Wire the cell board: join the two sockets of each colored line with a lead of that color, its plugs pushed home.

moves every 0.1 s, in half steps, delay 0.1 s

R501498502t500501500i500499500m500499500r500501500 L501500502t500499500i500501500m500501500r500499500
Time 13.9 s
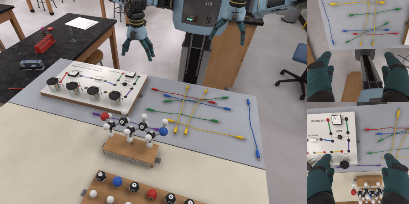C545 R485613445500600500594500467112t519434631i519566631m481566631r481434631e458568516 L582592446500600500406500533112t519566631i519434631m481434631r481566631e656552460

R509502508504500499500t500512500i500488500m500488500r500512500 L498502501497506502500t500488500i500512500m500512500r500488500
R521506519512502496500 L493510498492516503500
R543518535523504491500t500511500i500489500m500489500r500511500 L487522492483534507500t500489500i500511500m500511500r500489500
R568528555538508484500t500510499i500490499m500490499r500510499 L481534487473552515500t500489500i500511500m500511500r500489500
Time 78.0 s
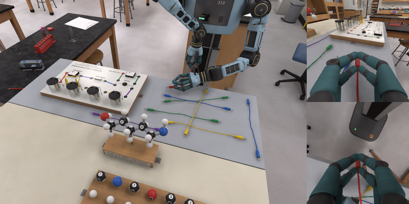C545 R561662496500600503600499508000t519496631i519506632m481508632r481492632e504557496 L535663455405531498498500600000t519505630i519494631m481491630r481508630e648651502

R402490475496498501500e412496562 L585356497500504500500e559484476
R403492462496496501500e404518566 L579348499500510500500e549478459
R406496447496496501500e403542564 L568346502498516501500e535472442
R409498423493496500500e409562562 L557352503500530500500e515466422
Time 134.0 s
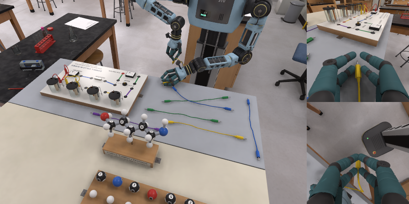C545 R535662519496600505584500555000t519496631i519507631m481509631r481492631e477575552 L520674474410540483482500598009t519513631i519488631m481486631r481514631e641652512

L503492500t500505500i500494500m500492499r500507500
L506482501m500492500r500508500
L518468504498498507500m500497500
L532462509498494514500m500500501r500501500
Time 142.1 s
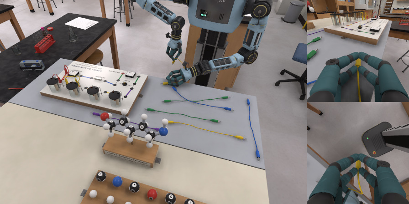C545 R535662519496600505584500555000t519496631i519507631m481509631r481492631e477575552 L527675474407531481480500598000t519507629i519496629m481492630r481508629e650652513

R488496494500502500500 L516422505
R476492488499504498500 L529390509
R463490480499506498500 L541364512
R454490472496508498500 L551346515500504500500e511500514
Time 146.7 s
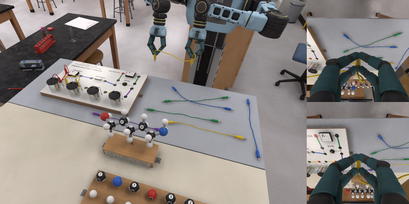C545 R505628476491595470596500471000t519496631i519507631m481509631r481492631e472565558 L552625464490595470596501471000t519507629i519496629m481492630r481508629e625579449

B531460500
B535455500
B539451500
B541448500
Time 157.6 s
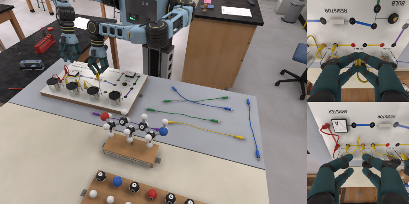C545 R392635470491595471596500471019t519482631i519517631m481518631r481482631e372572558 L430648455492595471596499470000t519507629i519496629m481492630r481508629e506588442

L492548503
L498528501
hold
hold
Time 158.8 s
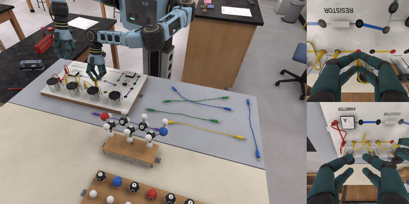C545 R387632470490595471596500470019t519482631i519517631m481518631r481482631e372572560 L427657456491595470595500470000t519507629i519496629m481492630r481508629e503592445

hold
hold
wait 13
L502506499500500503500
L502514499499500506500
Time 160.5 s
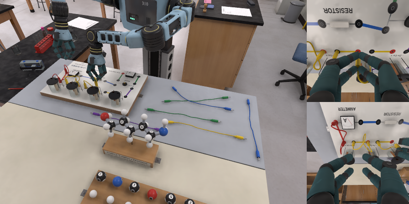C545 R387632470490595471596500470019t519482631i519517631m481518631r481482631e372572560 L427657456491595470595500470000t519507629i519496629m481492630r481508629e503592444

L503516498
L504514499498500504500
L503512500
L503512500
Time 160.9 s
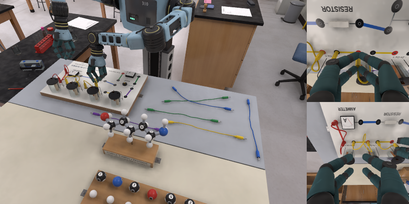C545 R387632470490595471596500470019t519482631i519517631m481518631r481482631e372572560 L427659455489595470595502470000t519507629i519496629m481492630r481508629e504593444

L503512500
L503512500
L503514500
L503518500
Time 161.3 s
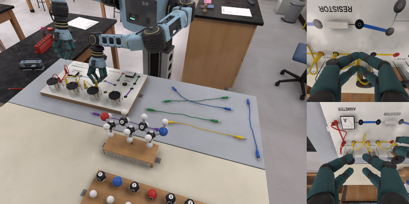C545 R387632470490595471596500470019t519482631i519517631m481518631r481482631e372572560 L427661455488595470595502470000t519507629i519496629m481492630r481508629e503594444

L503520500
L504524502
L503524500
L503524500
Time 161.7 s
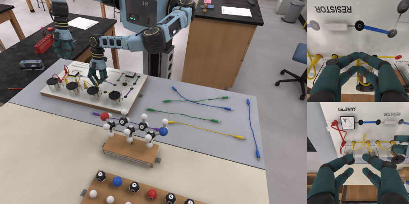C545 R387632470490595471596500470019t519482631i519517631m481518631r481482631e372572560 L427664455488594469595502470000t519507629i519496629m481492630r481508629e503595445

L503524500
L502522499
hold
hold
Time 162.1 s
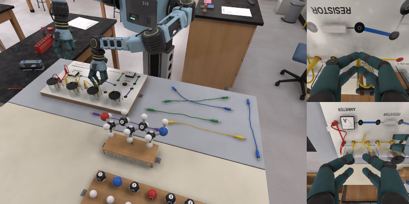C545 R387632470490595470596501471019t519482631i519517631m481518631r481482631e372572560 L427666456488594469595502470000t519507629i519496629m481493629r481508629e503596445

Lr500485493
hold
Lt500494498i500508496m500511496r500489496
Lt500499500i500502499m500505499r500495499
Lm500504499
Lm500505499r500495499
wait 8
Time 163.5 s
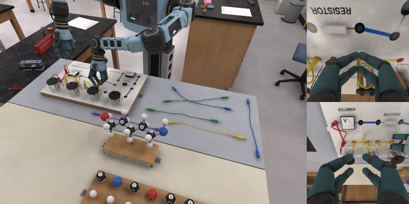C545 R387632470490595470596501470019t519482631i519517631m481518631r481482631e372572560 L427666456488594468595502470000t519508630i519495629m481492629r481508629e503597445

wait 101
L503508498i500502499m500504499r500496499
L503504498t500502500i500497500m500499500r500500501
L503500498t500507501i500490502m500493501r500507502
L502496499t500509501i500487502m500490502r500510502
L502494499m500490502r500510502
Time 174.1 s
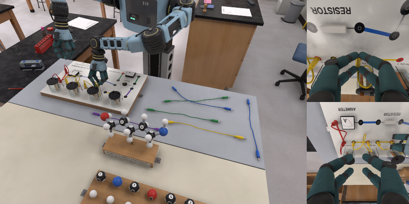C545 R387632470490595471596500470019t519482631i519517631m481518631r481482631e372572560 L427666455488594469595502470002t519510630i519493629m481491629r481509629e503596445

L503490500r500509502
L506486508m500497500r500504500e502502499
Re500496500 L508478514t500503500i500497500m500497500r500503500
L511458524m500498500r500501500
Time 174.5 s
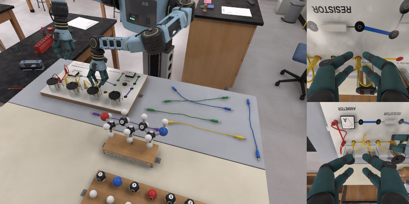C545 R387632470490595471596500470019t519482631i519517631m481518631r481482631e372572560 L427665455488595469595502470019t519517631i519482631m481482631r481519631e503596445

L513438535503498500500
L512420541510490497500
R503498500500502500500t500498500i500503500m500502500r500498500 L508410538521482495500
R507500502506508498500 L499414528538466492500
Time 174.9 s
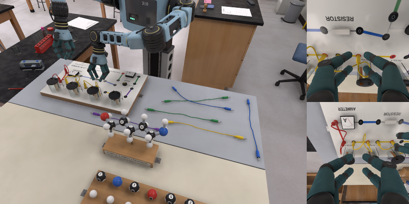C545 R387632470490595471596500470019t519482631i519517631m481518631r481482631e372572560 L428657460489595471596503471024t519520631i519480631m481480631r481520631e503593444

R510500503512520496500i500502500 L491424514554452492500
R516502505524538489500 L485442503568442495500
R519504506534554482500 L484458495575438497500
R525506507543568474500e511476427 L484472489578434505500
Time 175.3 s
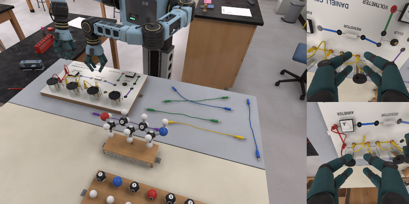C545 R388632471490597477592500462024t519480631i519520631m481520631r481480631e372571557 L427645464497600494600503494024t519520631i519480631m481480631r481520631e503591444

R526506508545578467500e512482429 L486482488578434512500
R524506509543582461500e511492440 L489488486577434520500
R523506511540584456500 L491492484575434527500
R520508510533584451500 L495494484569432533500
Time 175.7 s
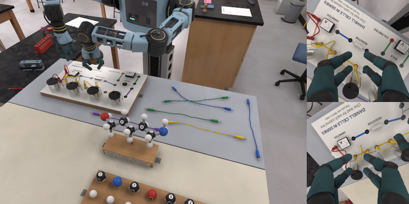C545 R391633472503600502570499429024t519480631i519520631m481520631r481480631e374568546 L424641463487593534595502531024t519520631i519480631m481480631r481520631e508598442

R517508510528584447500 L497494485567432540500e604598493
R514508512521584445500 L502496486564432547500
R511510514515584442500 L503498488558434552500
R507512517508584440500 L507500490550438555500
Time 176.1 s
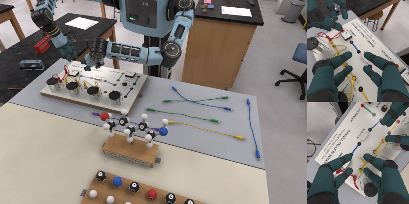C545 R395635474534594510530499405024t519480631i519520631m481520631r481480631e373571545 L422640461454570554577501564024t519520631i519480631m481480631r481520631e523612440

R506512518499584438500 L508500494542442554500
R504514522492584439500e495544601 L508500497532456543500
R503514525486584441500 L504500499521468532500
R506516528481582444500 L504500502
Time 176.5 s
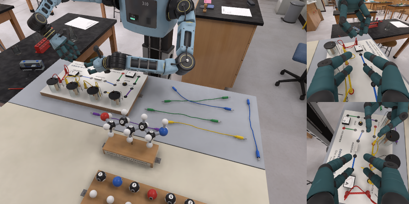C545 R396636476563577489484499401024t519480631i519520631m481520631r481480631e371579557 L422639459422539548552500585024t519520631i519480631m481480631r481520631e540627446

R506514528478576449500
R505512524479562461500
R504508519481548471500
hold
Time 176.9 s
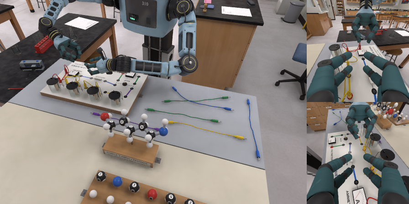C545 R397638479570554453445499417024t519480631i519520631m481520631r481480631e374585577 L422639459415531543546500589024t519520631i519480631m481480631r481520631e544630449

R504502505494514492500
hold
hold
hold
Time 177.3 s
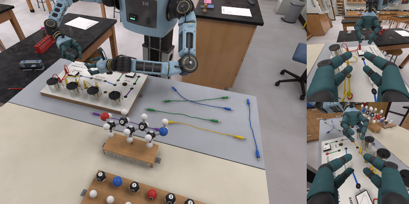C545 R397639480567547442435500424024t519480631i519520631m481520631r481480631e376587583 L422639459415531543546500589024t519520631i519480631m481480631r481520631e544630449

hold
hold
R504498502
R506498501
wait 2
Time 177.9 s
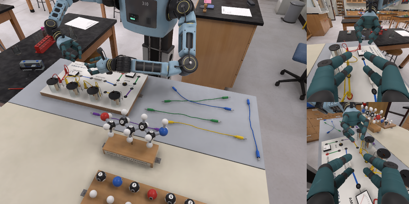C545 R397639480567547442435500424024t519480631i519520631m481520631r481480631e376587583 L422639459415531543546500589024t519520631i519480631m481480631r481520631e544630449

hold
hold
B501506505
B503516513
B505528523
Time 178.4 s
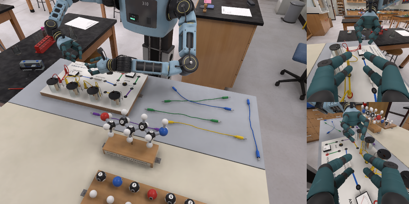C545 R399639479567547443435500424024t519480631i519520631m481520631r481480631e376587582 L423639458415531543545500589024t519520631i519480631m481480631r481520631e545630448

B507539531
B509549539
R507498500 B510556545
B510561549
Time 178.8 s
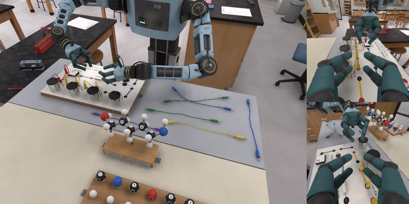C545 R421639457573547450443500418024t519480631i519520631m481520631r481480631e386587561 L447639439411531534536500593024t519520631i519480631m481480631r481520631e566630443

B510564551
B510565553
B510564552
B509561549
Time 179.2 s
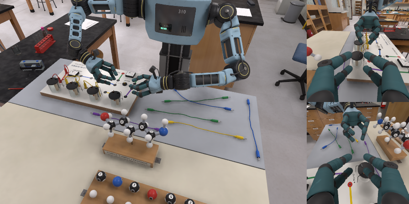C545 R458639430580547462457500410024t519480631i519520631m481520631r481480631e407587527 L487639416407531520521500598024t519520631i519480631m481480631r481520631e602630438

B509556545
B508548539
B507538532
B505528523
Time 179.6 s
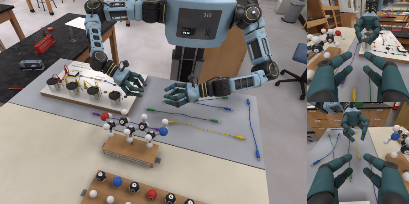C545 R492639411584547472469500405024t519480631i519520631m481520631r481480631e429587500 L523639401405531508508500600024t519520631i519480631m481480631r481520631e635630438

B503517514
hold
hold
hold
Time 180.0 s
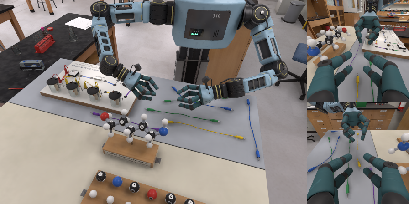C545 R501639407585547475472500404024t519480631i519520631m481520631r481480631e438587492 L532639398405531504505500600024t519520631i519480631m481480631r481520631e647630439

hold
hold
hold
hold
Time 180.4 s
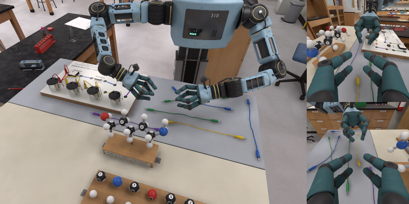C545 R500639407585547475472500404024t519480631i519520631m481520631r481480631e438587492 L531639398405531504505500600024t519520631i519480631m481480631r481520631e646630439

hold
L497516502
L494540502
L490576500500502500500
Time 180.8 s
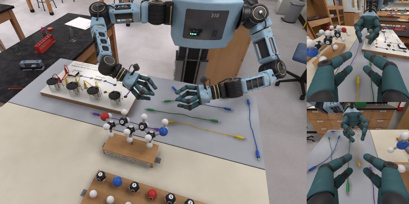C545 R500639408585547475472500404024t519480631i519520631m481520631r481480631e438587492 L531640398405531505505500600024t519520631i519480631m481480631r481520631e646630439

L486606501
L483620500500502500500
L487618502500502500500
L492594503
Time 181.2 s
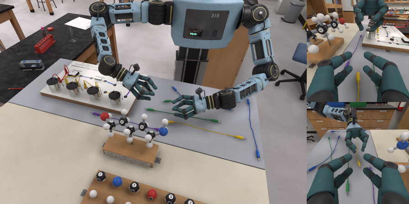C545 R500639407585547475472500404024t519480631i519520631m481520631r481480631e438587492 L528656398405531506506500600024t519520631i519480631m481480631r481520631e641635442

L498566504
L501536502
L501518502
hold
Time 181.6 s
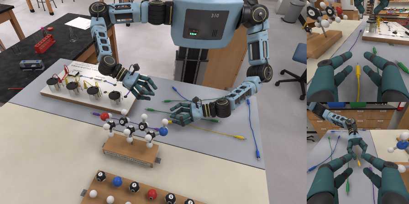C545 R500639408585547475472500404024t519480631i519520631m481520631r481480631e438587492 L527667398405531506507500600024t519520631i519480631m481480631r481520631e637639445

hold
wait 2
L507508502500498500500t500496500i500505500m500505500r500494500
L508518504500496500500
L511530504t500496500i500505500m500505500
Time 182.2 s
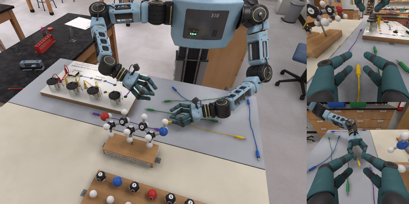C545 R500639407585547475472500404024t519480631i519520631m481520631r481480631e438587492 L527668398405531506506500600023t519520631i519480631m481480631r481519631e636639446

L509536506500496500500i500503499m500504499r500496499
L506534505t500494498i500509496m500510496r500490496
L504526502t500498500i500504499m500504499r500496499
Lt500494498i500510497m500510497r500490497
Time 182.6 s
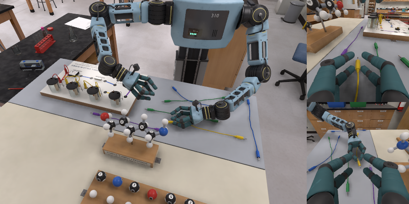C545 R500639408585547475472500404024t519480631i519520631m481520631r481480631e438587492 L528673399405531504504500600013t519515631i519486630m481487630r481513630e636641448

Lt500502501i500496502m500496502r500505502
L502502503m500495502r500506502
Lt500498502i500500503m500496502r500504502
Lt500497501i500502501
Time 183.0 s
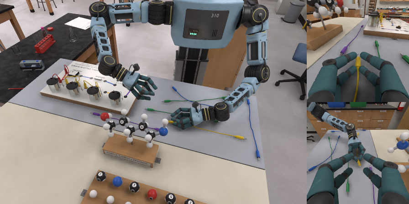C545 R500639408585547475472500404024t519480631i519520631m481520631r481480631e438587492 L529675398405531504504500600009t519513630i519489630m481489630r481512630e635641448

L501500502t500495500i500504500
Lt500494500i500505500
Li500505500
Lt500495500i500505500
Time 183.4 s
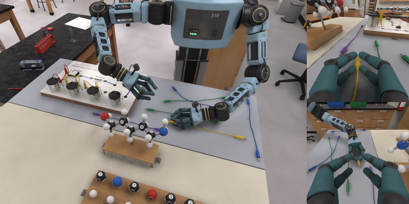C545 R500639408585547475472500404024t519480631i519520631m481520631r481480631e438587492 L529675399405531504504500600001t519509631i519491631m481488631r481513631e635641448

Lt500496498i500505498m500507498r500492498
Li500506497
Lt500496498m500507498
hold
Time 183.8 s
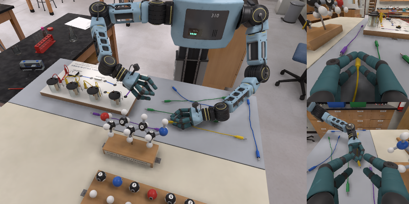C545 R500639408585547475472500404024t519480631i519520631m481520631r481480631e438587492 L529675399405531504504500600000t519506631i519493631m481490630r481510631e635641448

Lt500492496i500512494m500511495r500488495
Lt500488494i500518490m500518492r500482491
Lt500487493i500519489m500519490r500481490
Lt500488494i500519490m500519491
L504492502m500518491
L505482504499502498500
L509466506497510490500
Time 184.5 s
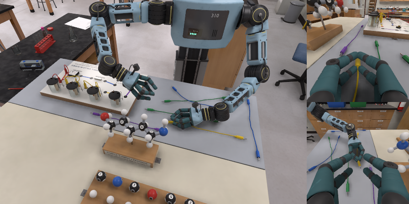C545 R500639408585547475472500404024t519480631i519520631m481520631r481480631e438587492 L529675399405531504504500600000t519505630i519494631m481491630r481508630e635641448

L514454512496518478500
L521448522494534462500
L527448530490546446500
L533452538484556435500
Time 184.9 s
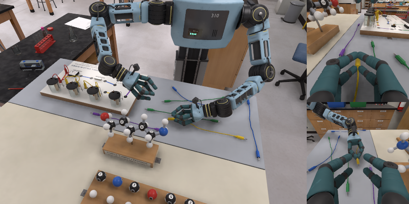C545 R500639408585547475472500404024t519480631i519520631m481520631r481480631e438587492 L530669400409540511512501599000t519505630i519494631m481491630r481508630e639636443

R504498502 L538456542477562428500
R510500500 L542464546469566428500
R522502496 L546472553463568430500
R552506486499498498500 L552482556458570436500
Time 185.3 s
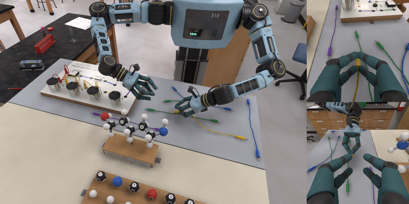C545 R500639407585547475472500404024t519480631i519520631m481520631r481480631e438587492 L536663407436571530543501590000t519505630i519494631m481491630r481508630e637623430

R585510477499498496500 L558490562453572443500
R621516465498496494500 L563498563449574448500
R645520458498496494500e525522395 L569502563446576453500
R662522453497496492500e534544388 L575506559444578462500
